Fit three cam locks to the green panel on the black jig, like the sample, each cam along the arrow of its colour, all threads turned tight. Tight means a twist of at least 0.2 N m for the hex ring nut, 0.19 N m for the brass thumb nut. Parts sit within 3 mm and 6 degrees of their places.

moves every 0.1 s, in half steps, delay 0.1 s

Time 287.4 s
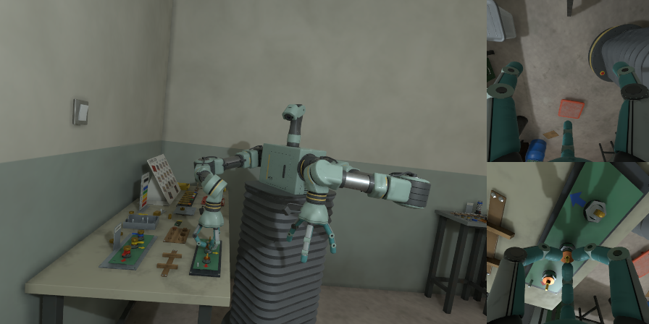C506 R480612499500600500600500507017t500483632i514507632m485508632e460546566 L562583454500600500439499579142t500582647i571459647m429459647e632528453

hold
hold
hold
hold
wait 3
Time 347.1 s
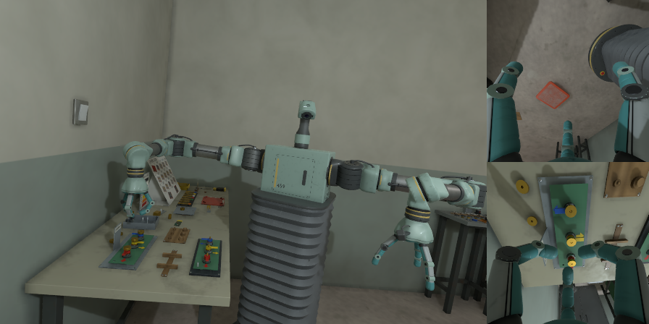C506 R404589500507600495585492448034t500475632i522512632m478513632e423524570 L629583436500600500407500537142t500582647i571459647m429459647e691528470

R409566524502554496500
R448590514502544496500
R481590506502528498500
R498572502500514500500
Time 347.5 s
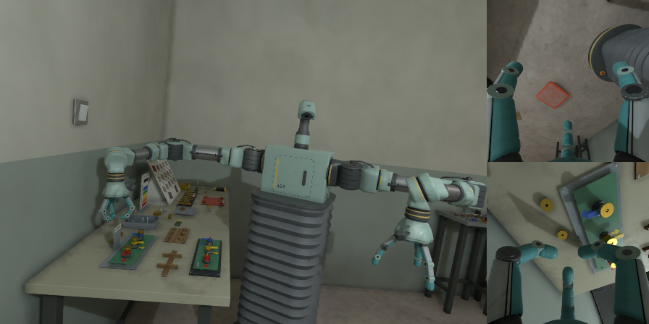C506 R386599505508599494563490423034t500475632i522512632m478513632e423529564 L629583436500600500407500537142t500582647i571459647m429459647e691528470

R502542502
R504518502
hold
hold
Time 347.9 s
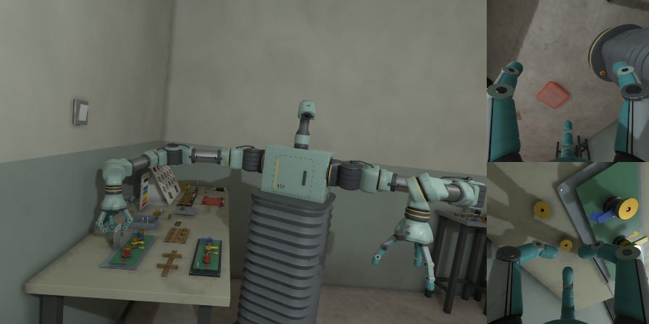C506 R385609505508599493558490419034t500475632i522512632m478513632e423533563 L629583436500600500407500537142t500582647i571459647m429459647e691528470

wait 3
R502496500
hold
hold
R502512500
R502528500
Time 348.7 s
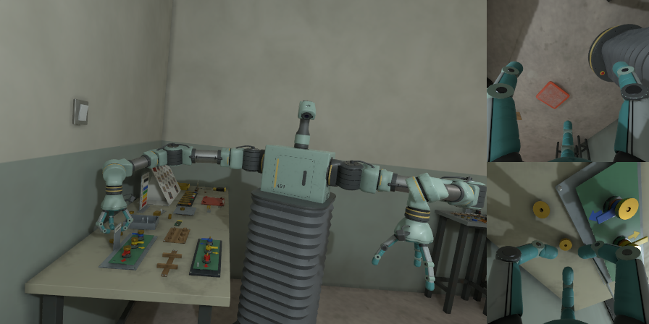C506 R385609505508599493558490419034t500475632i522512632m478513632e423533563 L629583436500600500407500537142t500582647i571459647m429459647e691528470

R502542500
R502546500
R502538500
R502530502
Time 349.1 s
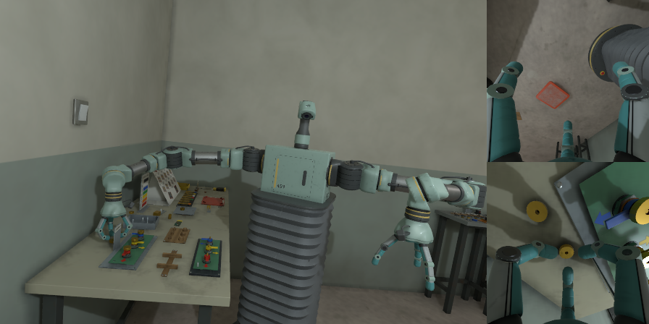C506 R385617505508599493558490419034t500475632i522512632m478513632e424536561 L629583436500600500407500537142t500582647i571459647m429459647e691528470

hold
hold
R502498502
hold
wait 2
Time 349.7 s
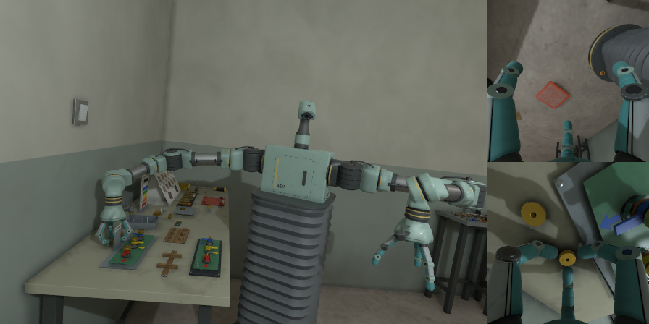C506 R385620505508599493558490419034t500475632i522512632m478513632e424538560 L629583436500600500407500537142t500582647i571459647m429459647e691528470

Rt500505500i497499500m503498500
Ri496498500m504498500
Rt500505500
Rt500503500i496498500m504498500
Rt500503500i496498500m504498500
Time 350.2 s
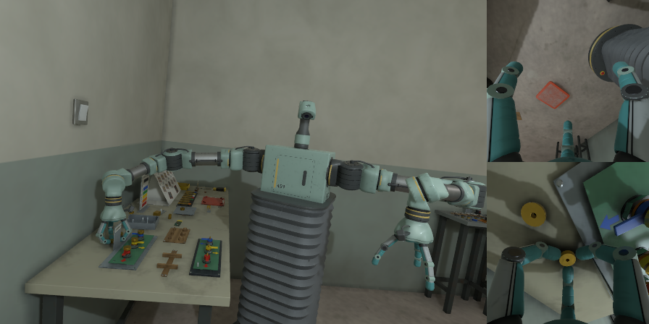C506 R385620505508599493558490419026t500480632i519511632m482511632e424538560 L629583436500600500407500537142t500582647i571459647m429459647e691528470

Ri496498500m504498500
Rt500498500i496498500m499500500
Rt500500499i498499499m502498499
Rt500503498i496498497m505497497
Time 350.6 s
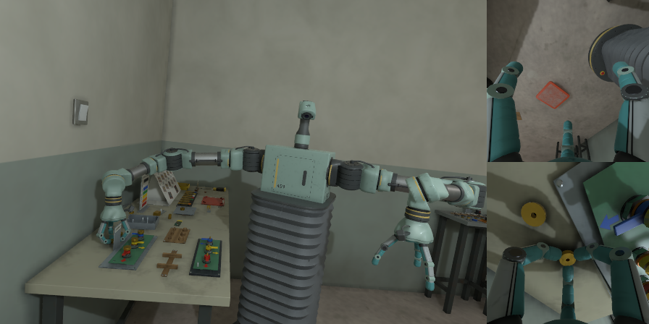C506 R385620505508599493558490419022t500480632i516509633m483510633e424538560 L629583436500600500407500537142t500582647i571459647m429459647e691528470

hold
R502494500
R502478500i497498498
R502454500
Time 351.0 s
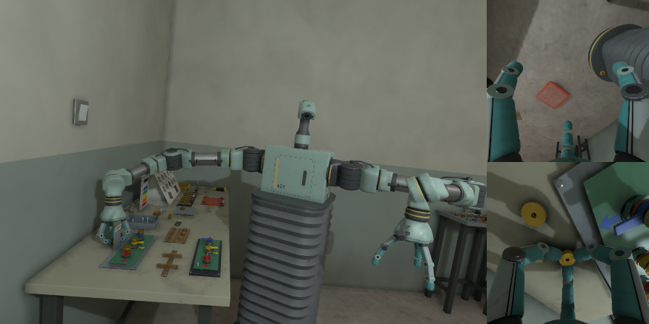C506 R385620505508599493558490419020t500481632i515509632m484509632e424538560 L629583436500600500407500537142t500582647i571459647m429459647e691528470

R500420502
R504394502500498502500m505497497
R514374500498482502500
R531372495498462504500i496498498
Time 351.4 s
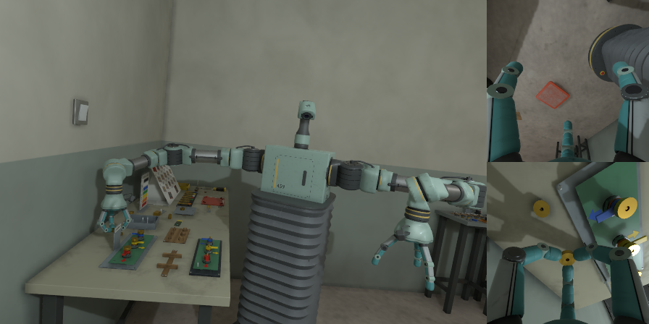C506 R385606505507599493559490420020t500481632i515508632m485509632e423533563 L629583436500600500407500537142t500582647i571459647m429459647e691528470

R560398486497430508500t500503498i495498497
R589434479497406510500t500504498i495497497m506496496e502464520
R609470474497388512500
R618486473499384512500
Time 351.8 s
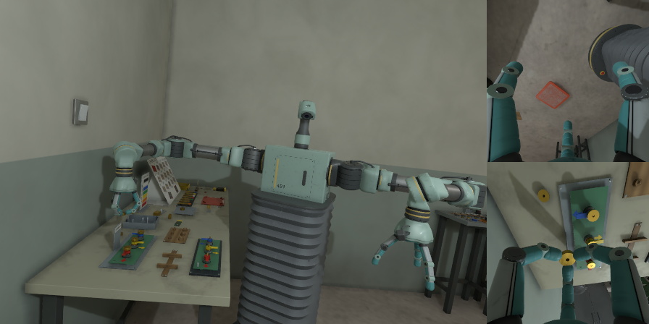C506 R396590502505600494588493452019t500481632i515508632m485509632e423525569 L629583436500600500407500537142t500582647i571459647m429459647e691528470

R620496473499382510500
R620496471499382510500
R620498473501382508500
R620498473501382508500
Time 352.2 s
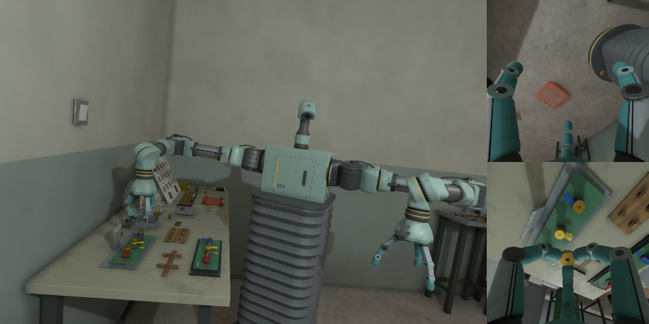C506 R417589496501600496597500523019t500481632i516508632m485509632e423523569 L629583436500600500407500537142t500582647i571459647m429459647e691528470

R620498473503384508500e501482450
R620498473503384506500e505476438
R620496471505384507500
R620498473505382507500
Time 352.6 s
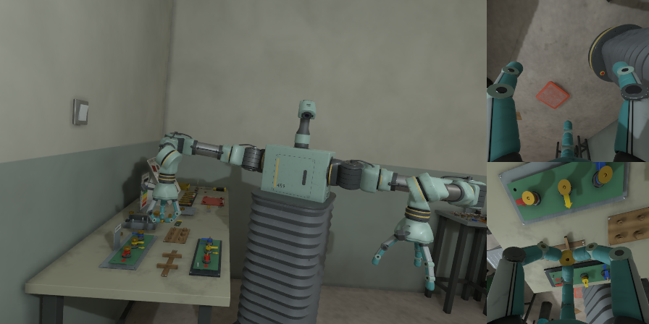C506 R438589491498600498557503582019t500481632i516508632m485509632e424520562 L629583436500600500407500537142t500582647i571459647m429459647e691528470

R620496473508382505500
R618496473508382505500
R618498473510384505500
R618502473510384503500e540472388
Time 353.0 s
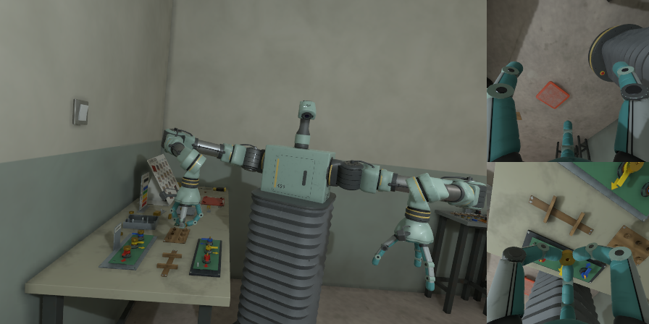C506 R459589485494600500488499599019t500481632i516508632m485509632e426516546 L630583436500600500407500537142t500582647i571459647m429459647e691528470

R611516476512384503500e549476385
R599532479512388501500
R568556487510406501500
R535572494508428501500m504496497
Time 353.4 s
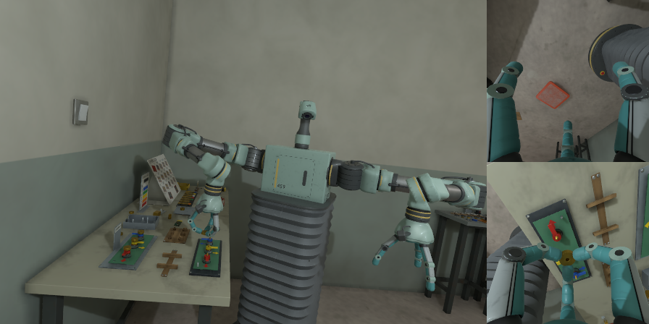C506 R478593480491600503427491567019t500481632i516508632m485509632e433511526 L630583436500600500407500537142t500582647i571459647m429459647e691528470

R510570501504456500500
R500552502
R498526502
hold
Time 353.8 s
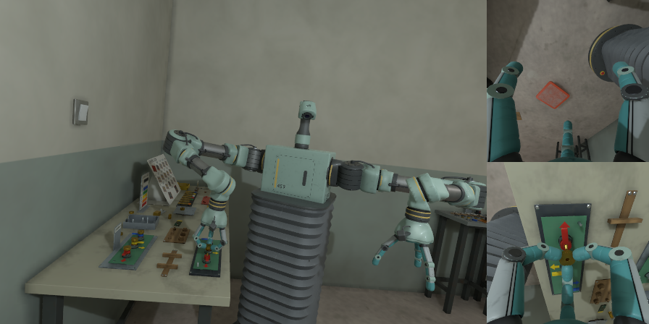C506 R481604480490599503412489545019t500481632i515508632m485508632e437517518 L630583436500600500407500537142t500582647i571459647m429459647e691528470

R500500502
hold
hold
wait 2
R498498504
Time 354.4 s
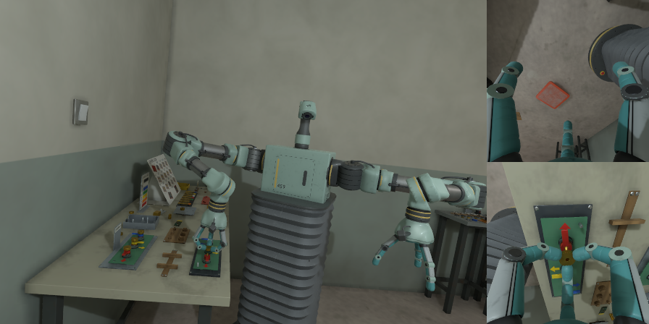C506 R481605480490599503412490546019t500481632i515508632m485508632e437518518 L630583436500600500407500537142t500582647i571459647m429459647e691528470

hold
R498498504
R498498504
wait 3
R500502502494500501500
R500508502490500503500
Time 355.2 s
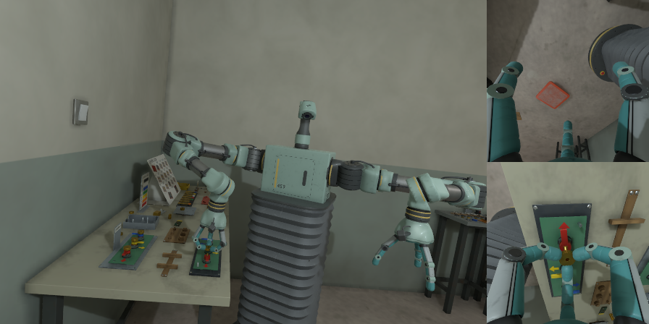C506 R481605480490599503412490546019t500481632i515508632m485508632e436518519 L630583436500600500407499537142t500582647i571459647m429459647e691528470

R500512504488500503500
R500514504490500501500
R500514504
R500516502
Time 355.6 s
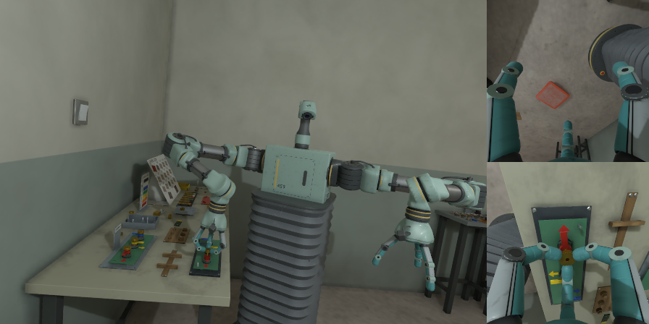C506 R481607480488599496412492547019t500481632i515508632m485508632e436519519 L630583436500600500407499537142t500582647i571459647m429459647e691528470

hold
Rt500505497i495496497m505497498
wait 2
Rt500502498i498498498m503498498
Rt500500501i500501500m500500499
Rt500498500i501501500m499501500
Rt500497500i502502500m498501500
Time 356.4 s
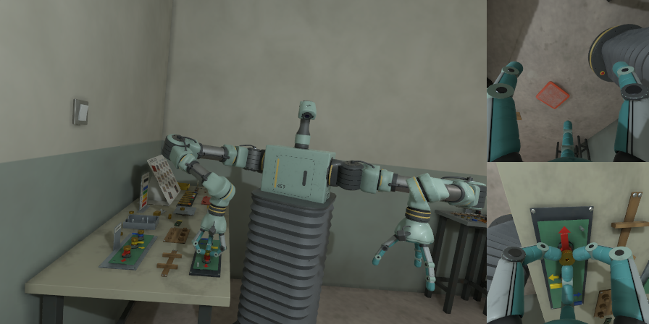C506 R481609480488599496412492547021t500480633i516508632m484509632e435521519 L630583436500600500407500537142t500582647i571459647m429459647e691528470

Rt500496500i503502500m497502500
Rt500497500i504502500m496502500
Rt500498500
R500500504i502501500
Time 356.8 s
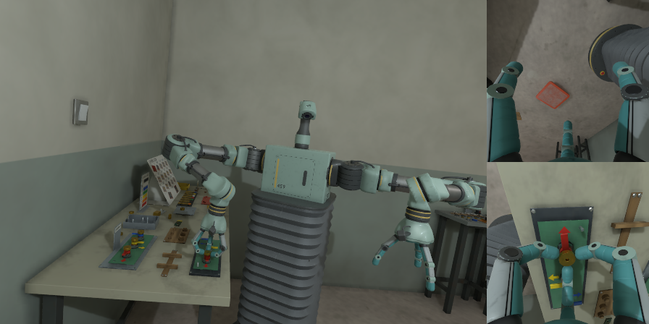C506 R481609480489599496412492547029t500477632i519510632m480511632e435521519 L630583436500600500407499537142t500582647i571459647m429459647e691528470

Rt500499500i501501500m499501500
hold
R498498502500488500500
R498498502504470500500
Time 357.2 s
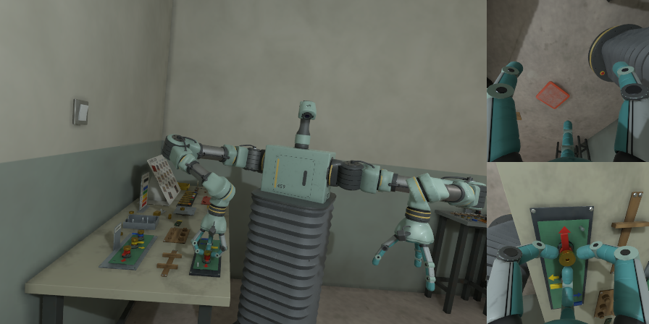C506 R481609480489599496412492546032t500476632i521511632m479512632e435521519 L630583436500600500407499537142t500582647i571459647m429459647e691528470

R500496502506442501500
R500496502510414501500
R500498502512394499500
R500498502514384500500
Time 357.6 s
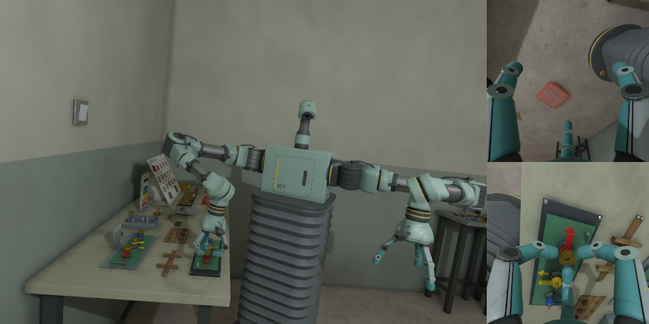C506 R481609480490599496401490510032t500476632i521512632m479512632e436519519 L630583436500600500407500537142t500582647i571459647m429459647e691528470

R500498502512382497500
R500496502512380497500e502484500
R498496502510380497500e497494506
R498498502508378497500e498502504
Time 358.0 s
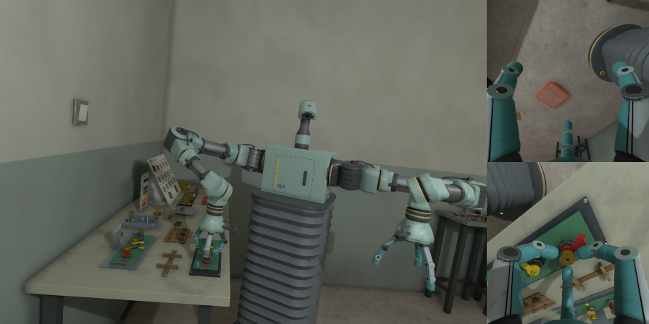C506 R481609479493600498420493441032t500476632i521512632m479512632e437514518 L630583436500600500407499537142t500582647i571459647m429459647e691528470

R498498502508378497500e495502506
R500498502506378497500e495504506
R500498504506382497500
R500498502505384494500
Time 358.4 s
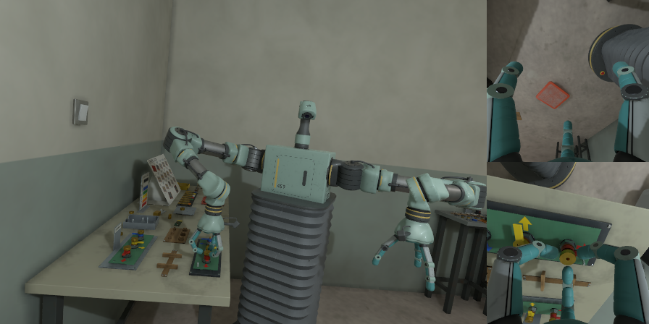C506 R481609480497600499481498402032t500476632i521512632m479512632e437514519 L630583436500600500407500537142t500582647i571459647m429459647e691528470

R500496502504400496500
R500498502502420496500
R500498502502450498500
R500498502500474498500
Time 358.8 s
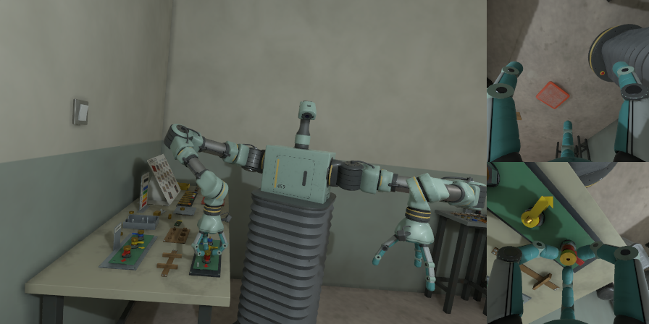C506 R481609480500600500538500408032t500476632i521512632m479512632e437511519 L630583436500600500407499537142t500582647i571459647m429459647e691528470

hold
hold
hold
Rt500505500i497499500m503498500
Ri496498500m504498500
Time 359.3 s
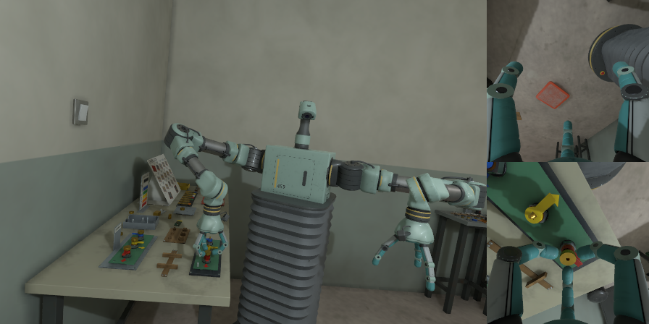C506 R481609480500600500545500411032t500476632i521512632m479512632e438511519 L630583436500600500407500537142t500582647i571459647m429459647e691528470

Rt500505500m504498500
Rt500503500i496498500m504498500
Rt500503500i496498500m504498500
Rt500498500i501500500m504498500
Rt500501499i497498498m503499498
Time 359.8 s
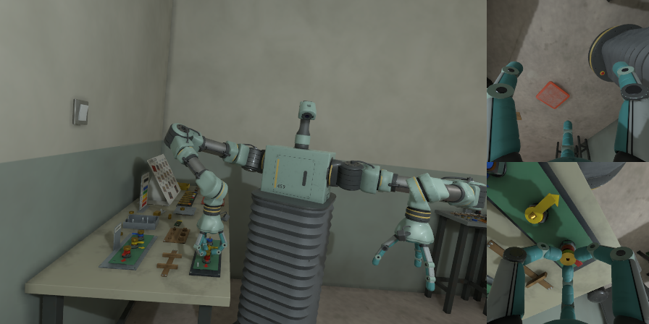C506 R481609480500600500545500411021t500481633i516510633m484509633e438511519 L630583436500600500407499537142t500582647i571459647m429459647e691528470

Rt500506496i491495494m508495494
Rt500508495i489494493m510494492
hold
Rt500506497m509495494
hold
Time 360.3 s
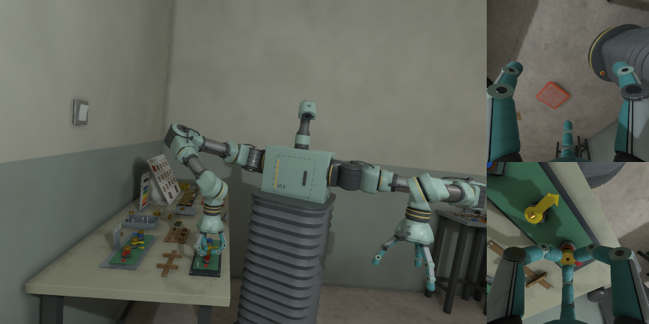C506 R481609479500600500545500411019t500482632i515509632m485508632e438511519 L630583436500600500407499537142t500582647i571459647m429459647e691528470

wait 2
R500498504500508500500
R500498504500548500500
R500498504500594500500
R500498504500628500500
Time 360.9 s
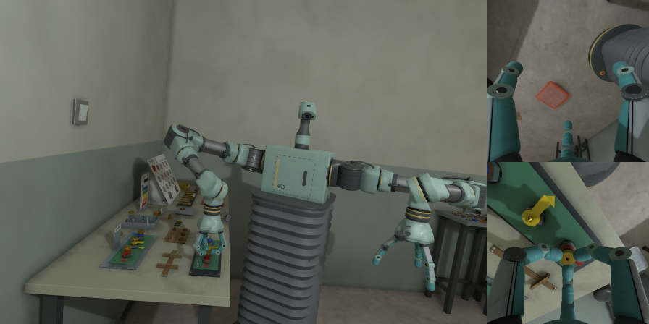C506 R481609480500600500531500405019t500482632i515509632m485508632e437511519 L630583436500600500407499537142t500582647i571459647m429459647e691528470

R500498504500638500500t500506496
R500498502500640500500t500507496i489494493m511494493
R500498502500640502500t500508495i488493492m512494492
R500498502498642502500t500509494i487492490m514493490
